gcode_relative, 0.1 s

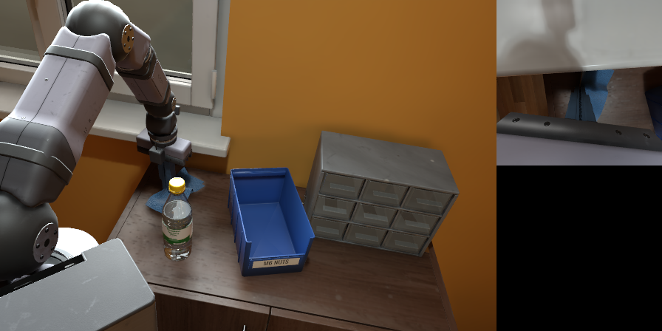R 386 -369 19, 5 -8 -100, -84 -54 0, 2. Camera -328 -14 738, 59 -52 -62, -59 -80 10

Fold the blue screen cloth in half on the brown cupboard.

G91 G1 X-1.8 Y-0.5 Z4.0 A0.0 B0.0 C0.0 S0.4
